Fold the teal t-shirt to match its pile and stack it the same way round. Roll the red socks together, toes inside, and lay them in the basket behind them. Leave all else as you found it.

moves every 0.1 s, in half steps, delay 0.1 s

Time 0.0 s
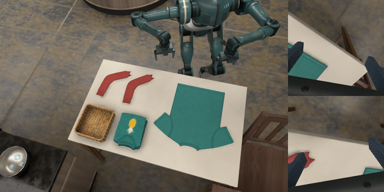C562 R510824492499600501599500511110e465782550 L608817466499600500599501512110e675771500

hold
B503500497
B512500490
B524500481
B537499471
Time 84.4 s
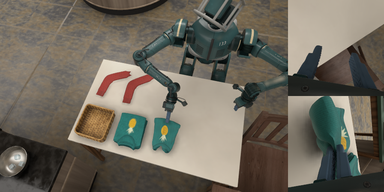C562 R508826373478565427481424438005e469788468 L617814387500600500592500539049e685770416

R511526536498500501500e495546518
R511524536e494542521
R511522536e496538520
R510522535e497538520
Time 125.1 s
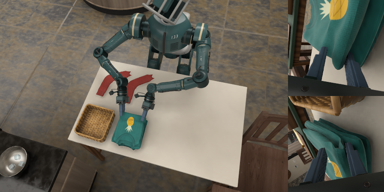C562 R434837391492557418515582555034e397808498 L469837381466556425515582555034e560782420

R509500531504500499500 L510502533506500498500e508490498
R511500538508500498500 L511500538508500498500e508488498
R514498546514500498500e495496510 L513498544513500496500e508486500
R514496548518500497500e488480508 L514494548518500497500e513484500
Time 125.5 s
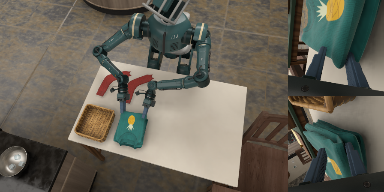C562 R436836397493559420516580557034e396807501 L471837387466559427516580557034e561781420

R512488553521500494500e484470509 L521486548522500496500
R504476557525500493500 L527478550525500495500
R504468562529500493500 L530468554529500491500
R502462564533500492500 L531462555531500491500
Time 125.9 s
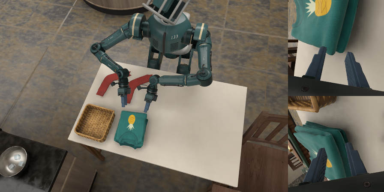C562 R438833409496572431519568570034e392801504 L476833399469573439519568571034e566775420

R503460566533500492500 L534458557533500490500
R503462560531498491500 L532460553531500491500
R503474537519498494500 L518474534519500494500
R500490515 L506490513508500498500
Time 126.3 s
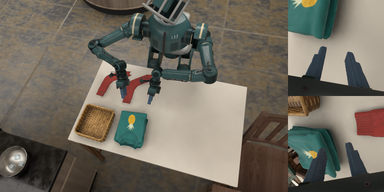C562 R439826421500585447522552583034e390795505 L482826410473585454523552583034e570770420

R501500502502500499500
hold
hold
hold
